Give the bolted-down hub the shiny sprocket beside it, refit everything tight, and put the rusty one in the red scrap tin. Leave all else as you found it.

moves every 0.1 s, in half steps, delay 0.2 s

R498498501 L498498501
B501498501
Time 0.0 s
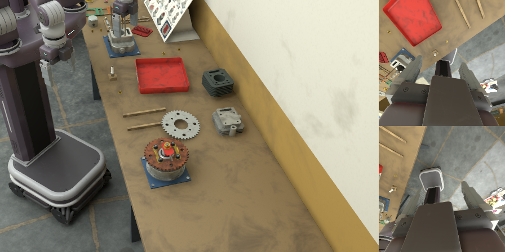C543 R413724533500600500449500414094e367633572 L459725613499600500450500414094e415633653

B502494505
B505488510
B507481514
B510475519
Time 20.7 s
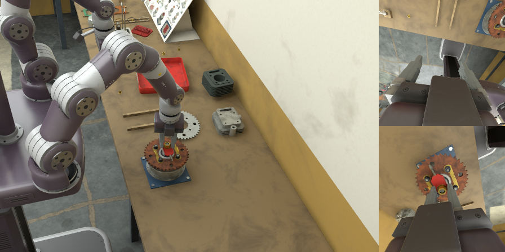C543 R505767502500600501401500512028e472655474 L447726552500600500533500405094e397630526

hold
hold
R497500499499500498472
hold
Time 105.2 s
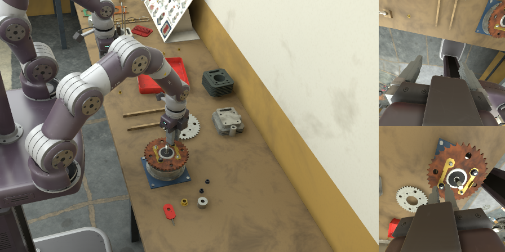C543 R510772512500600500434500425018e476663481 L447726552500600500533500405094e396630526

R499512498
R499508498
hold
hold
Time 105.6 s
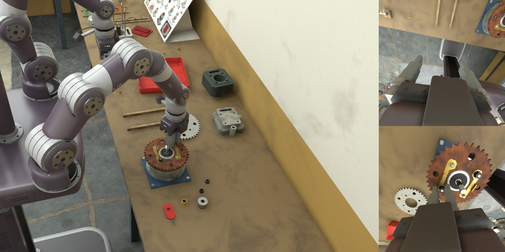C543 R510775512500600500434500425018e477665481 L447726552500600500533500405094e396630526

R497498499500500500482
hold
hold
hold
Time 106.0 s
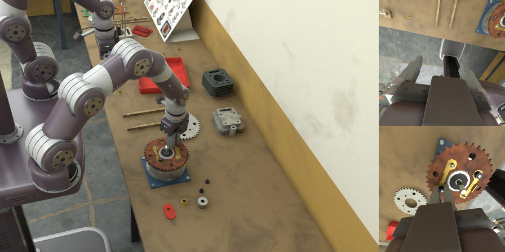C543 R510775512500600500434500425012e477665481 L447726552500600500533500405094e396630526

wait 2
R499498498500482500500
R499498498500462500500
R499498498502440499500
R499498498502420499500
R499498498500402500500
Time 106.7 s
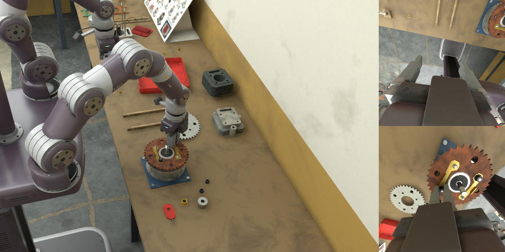C543 R510775512500600501456501410012e477665481 L447726552500600500533500405094e396630526

R499498498500390500500
R499498498500386500500
R499498498502384499500
R499498498502384499500
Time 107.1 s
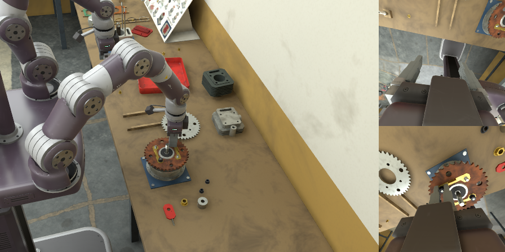C543 R510775512500600501534501406012e477665481 L447726552500600500533500405094e396630526

R498498496500384500500
R498498496500384500500
R498498496500384500500
R498498496500384500500
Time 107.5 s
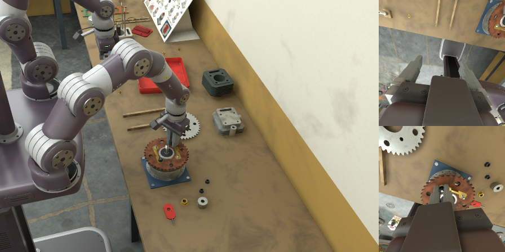C543 R510775512500600501590501457012e477665481 L447726552500600500533500405094e396630526

R498498496500384500500
R498498496500384500500
R498498496502384499500
R498498496502384499500
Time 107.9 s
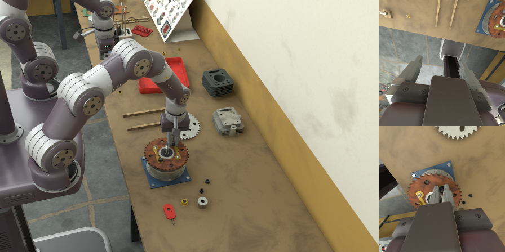C543 R510775512499600500591500542012e477665481 L447726552500600500533500405094e396630526

R499498498500390500500
R499498498500408500500
R499498498500434500510
R499498498502464499506
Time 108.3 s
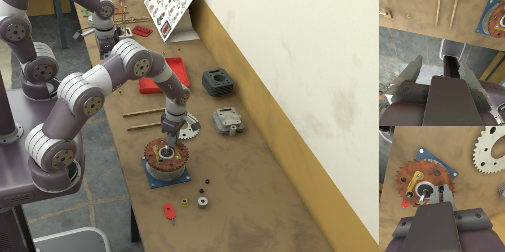C543 R510775512499600500529500596012e477665481 L447726552500600500532500405094e396630526

hold
hold
R498496496
R499490498
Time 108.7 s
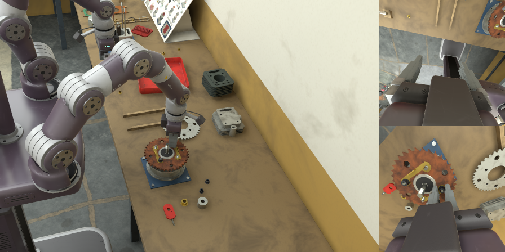C543 R510775512500600501506499600018e476665481 L447726552500600500532500405094e396630526

R499486498500506500500
R497488499500530500500
R497494499500558500500
R499498498498584501500
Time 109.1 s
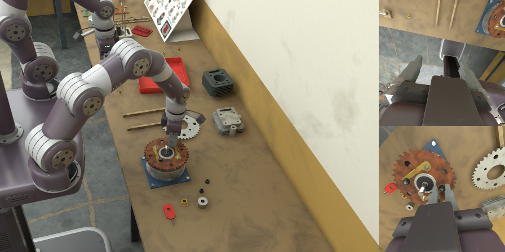C543 R510773512500600501511499599018e476664481 L447726552500600500533500405094e396630526

R499500498498602501500
R498500496500610500500
R496498497499612498500
R497498499500614500500
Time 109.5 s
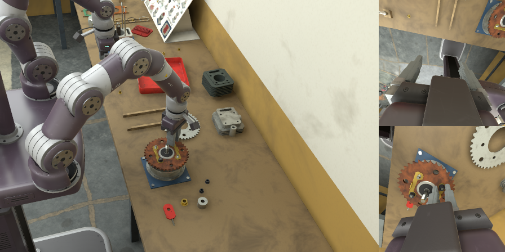C543 R510773512499600501578500563018e476664481 L447726552500600500533500405094e396630526

R499498498500614500500
R499498498500612500500
R499498498500612500500
R499498498500612500500
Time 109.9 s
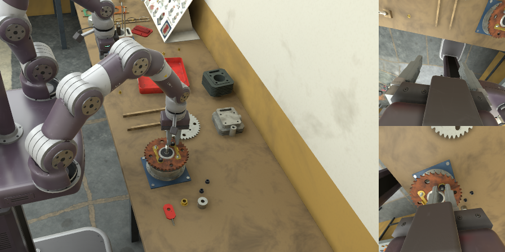C543 R510773512500600501598500482018e476664480 L447726552500600500533500405094e396630526

R499498498500614500500
R497498499500614500500
R497498499500612500500
R499498498500612500500
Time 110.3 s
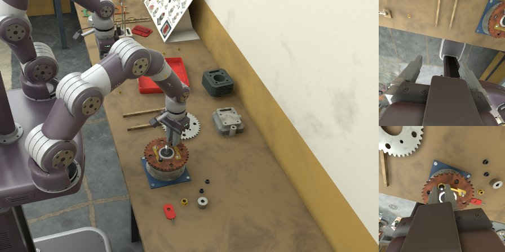C543 R510773512500600501559500420018e476664481 L447726552500600500533500405094e396630526

R499498498500614500500
R499498498500612500500
R497498499500612500500
R496500497500614500500
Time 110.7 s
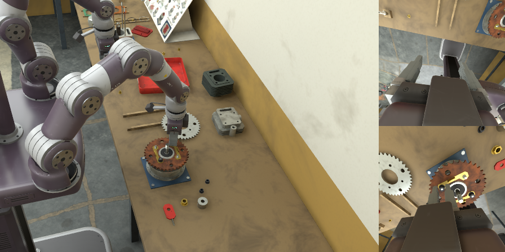C543 R510773512500600500478500402018e476664481 L447726552500600500533500405094e396630526

R499498498500612500500
R499498498500612500500
R499498498499612498500
R499498498499612498500
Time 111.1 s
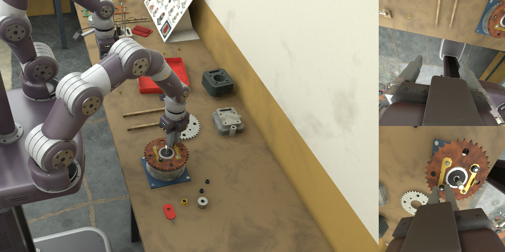C543 R510773512500600500407500462018e476664481 L447726552500600500533500405094e396630526

R497498499502610499500
R499498498502594499500
R499498498500570500500
R499506498500538500500
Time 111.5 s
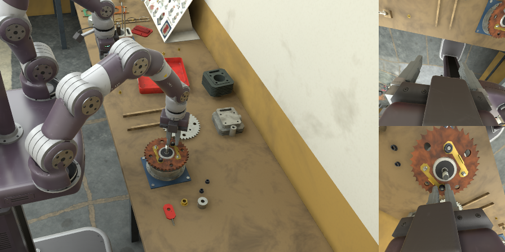C543 R510773512500600500406500533018e476664480 L447726552500600500533500405094e396630526

R497512499500512500500
hold
hold
hold
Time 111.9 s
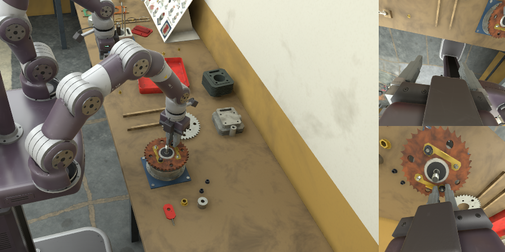C543 R510775512500600500417500555018e476665481 L447726552500600500533500405094e396630526

R498500496500500500482
hold
hold
hold
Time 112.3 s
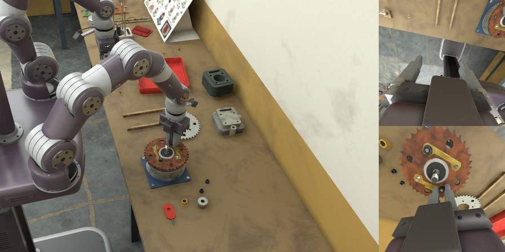C543 R510775512500600500417500555012e476665481 L447726552500600500533500405094e396630526

R499498498500486500500
R499498498500460500500
R499498498500430500500
R499498498502404499500
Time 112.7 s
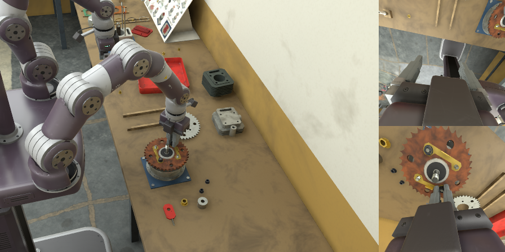C543 R510775512500600500412500548012e476665481 L447726552500600500533500405094e396630526

R499498498502392499500
R499498498500388500500
R499498498500386500500
R499498498500386500500
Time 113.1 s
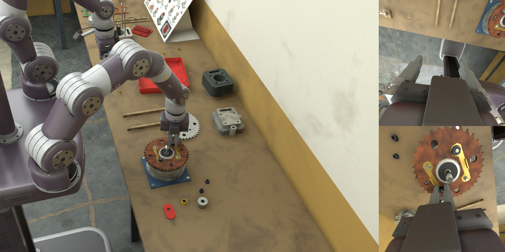C543 R510775512500600500406500467012e476665481 L447726552500600500533500405094e396630526

R499498498500386500500
R499500498500386500500
R499500498501386502500
R498500496501386502500
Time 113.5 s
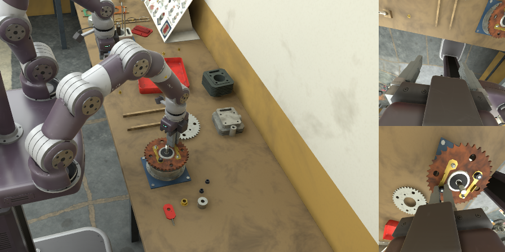C543 R510774512500600500465500406012e476665481 L447726552500600500533500405094e396630526

R498500496500386500500
R498500496500386500500
R498500496500386500500
R498500496500386500500e505496504 Le500500500
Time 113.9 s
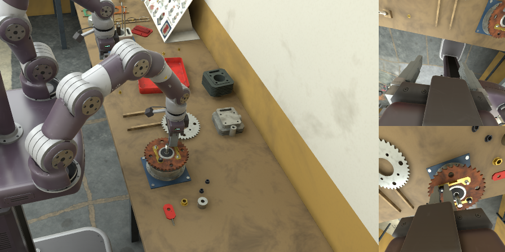C543 R510774512500600500548500413012e476665481 L447726552500600500533500405094e396630526

R498500496500386500500
R498500496500386500500
R498500496500386500500
R498500496501386502500
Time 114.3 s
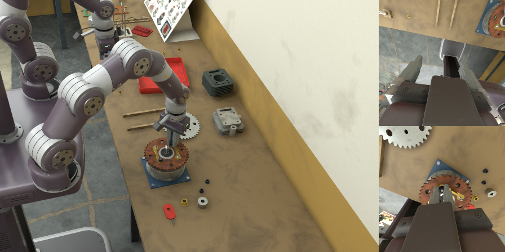C543 R510774512500600500595500470012e477665481 L447726552500600500533500405094e396630526

R498500496501386502500
R498500496500386500500
R498500496500386500500
R498500496500386500500
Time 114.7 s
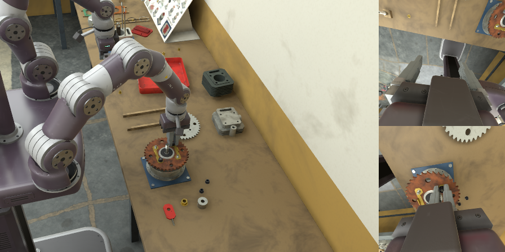C543 R510774512499600500585500553012e477665481 L447726552500600500533500405094e396630526

R500500496500400500500
R500500496500422500500
R498500496502450499510
R498500496502478499506
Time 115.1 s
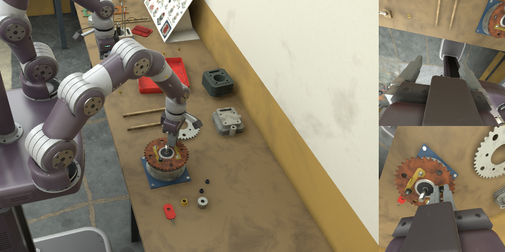C543 R510774512500600500522500598012e477665481 L447726552500600500533500405094e396630526

R501498497
hold
R497494499
R497488499
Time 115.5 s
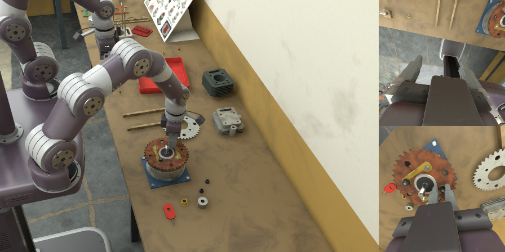C543 R510774512500600500506500600018e476665481 L447726552500600500532500405094e396630526

R499486498500516500500
R499492498500544500500
R499496498500572500500
R499498498500596500500
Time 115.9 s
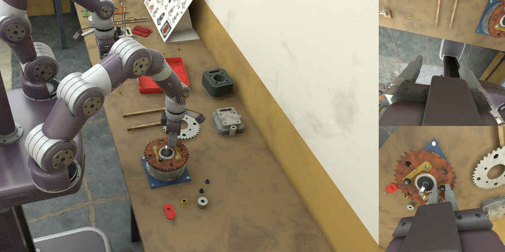C543 R510773512500600500516500599018e476664481 L447726552500600500532500405094e396630526

R497498499500608500500
R497498499498612501500
R499500498498612501500
R499500498500612500500
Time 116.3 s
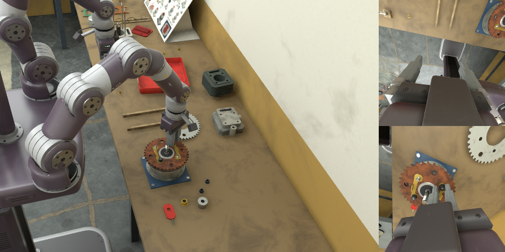C543 R510772512500600500578500563018e476664481 L447726552500600500533500405094e396630526

R497498499499612498500
R497498499499612498500
R499498498500614500500
R498498496500614500500
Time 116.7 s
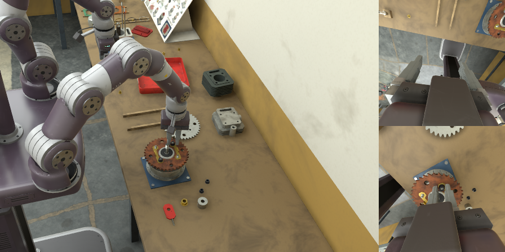C543 R510773512500600500598500483018e476664481 L447726552500600500533500405094e396630526

R498498496500612500500
R497498499500612500500
R499498498500612500500
R499498498500612500500
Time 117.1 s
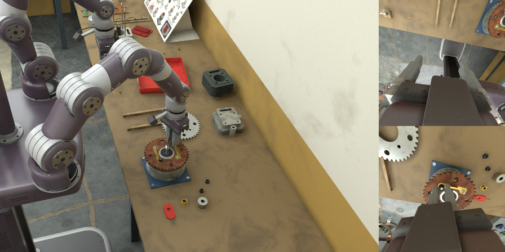C543 R510773512500600500541500409018e476664481 L447726552500600500533500405094e396630526

R499498498500614500500
R497498499500612500500
R497498499499612498500
R499498498499614498500
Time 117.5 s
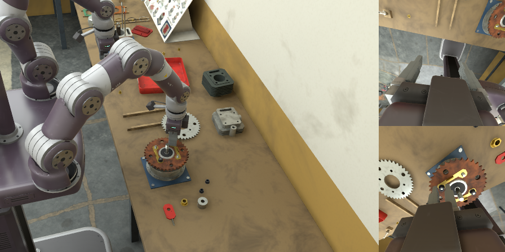C543 R510773512500600500468500405018e476664481 L447726552500600500533500405094e396630526

R499498498500614500500
R499498498500612500500
R499500498499612498500
R497500499499612498500
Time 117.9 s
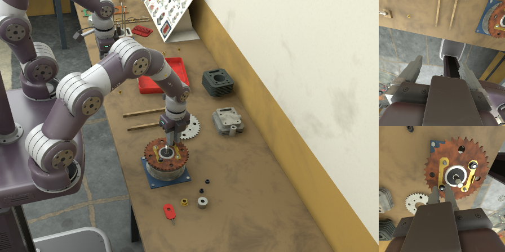C543 R510772512500600500404500473018e476664481 L447726552500600500533500405094e396630526

R497498499502602499500
R498498496502582499500
R498502496500554500500
R499508498500524500500
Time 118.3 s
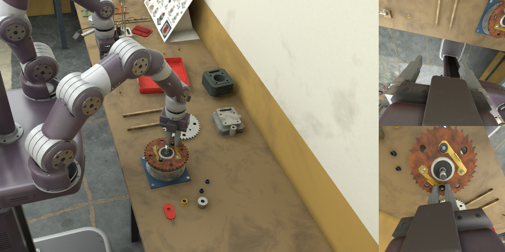C543 R510773512500600500411500546018e476664480 L447726552500600500533500405094e396630526

R499510498
hold
R497500499
hold
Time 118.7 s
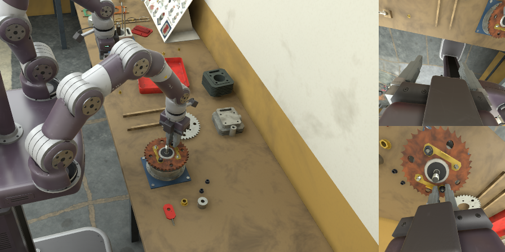C543 R510775512500600500417500555018e476665481 L447726552500600500533500405094e396630526

hold
R499498498500500500482
hold
hold
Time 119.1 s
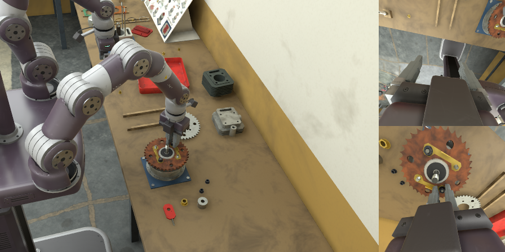C543 R510775512500600500417500555016e476665481 L447726552500600500533500405094e396630526

hold
R499498498500486500500
R499498498500460500500
R499498498500430500500
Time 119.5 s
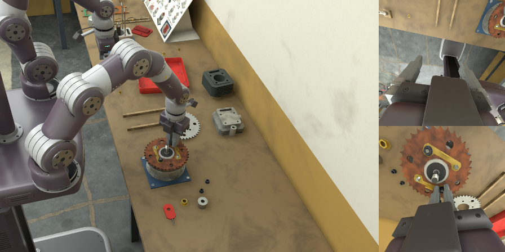C543 R510775512500600500414500552012e476665481 L447726552500600500533500405094e396630526

R499498498500406500500
R499498498500392500500
R499498498502386499500
R499498498502386499500
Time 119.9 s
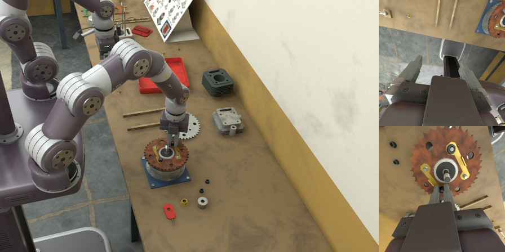C543 R510774512500600500401500488012e476665481 L447726552500600500533500405094e396630526

R499498498500386500500
R497498499500386500500
R497498499500386500500
R497498499500386500500
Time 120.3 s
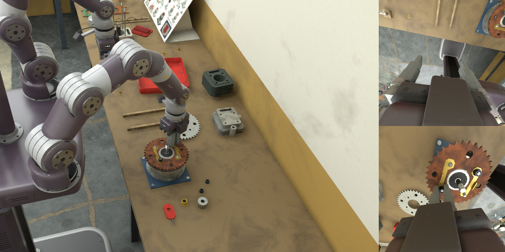C543 R510774512500600501455501411012e476665481 L447726552500600500532500405094e396630526

R496498497500386500500
R496498497500386500500
R496498497500386500500
R496498497500386500500
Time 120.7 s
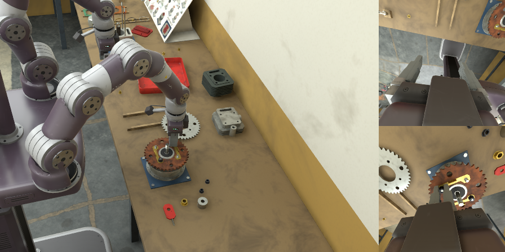C543 R510774512500600501539500408012e476665481 L447726552500600500533500405094e396630526

R496498497500386500500
R498498496500386500500
R498498496500386500500
R498498496500386500500
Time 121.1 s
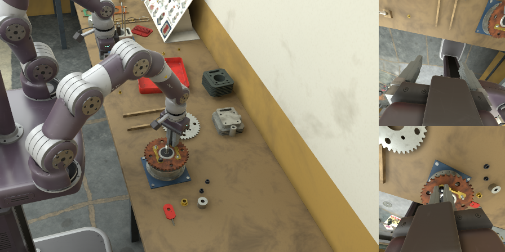C543 R510774512500600501595500470012e476665481 L447726552500600500533500405094e396630526

R498498496500386500500
R498498496500386500500
R498498496500386500500
R498498496500386500500
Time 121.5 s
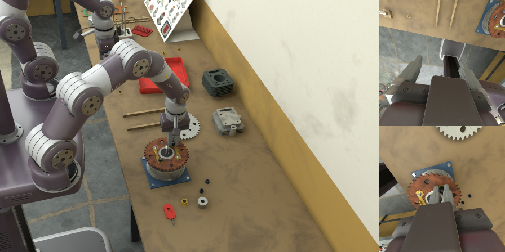C543 R510774512500600501590500544012e476665481 L447726552500600500533500405094e396630526

R500498496500386500500
R500498496500400500500
R500498496500422500500
R501498497500450500510
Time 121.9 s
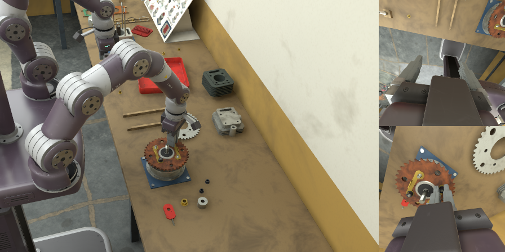C543 R510774512500600500528500596012e476665481 L447726552500600500533500405094e396630526

R501498497500480500506
hold
hold
R497494499
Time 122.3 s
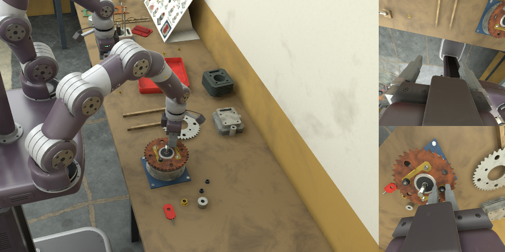C543 R510774512500600500506500600018e476665481 L447726552500600500532500405094e396630526

R497488499
R496486497500516500500
R498492496500542500500
R499496498500572500500
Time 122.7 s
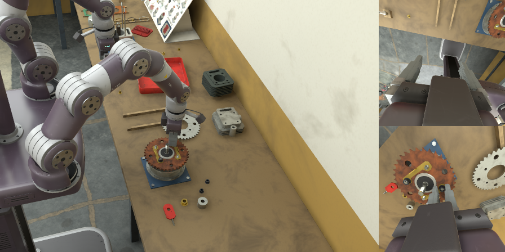C543 R510773512499600500511500599018e476664480 L447726552500600500532500405094e396630526

R499498498500596500500
R499498498499608498500e504494503 Le500500500
R497498499499612498500
R498498501500612500500
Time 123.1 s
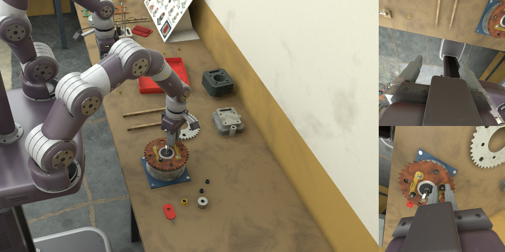C543 R510772512500600500571500571018e476664481 L447726552500600500533500405094e396630526

R499498498500612500500
R499498498500612500500
R499498498500614500500
R499498498500614500500
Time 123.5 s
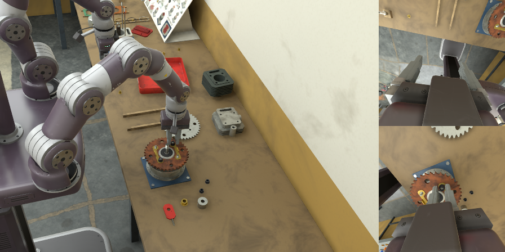C543 R510772512500600500600500493018e476663481 L447726552500600500533500405094e396630526

R497498499500612500500
R497498499500612500500
R499500498500612500500
R499500498500612500500
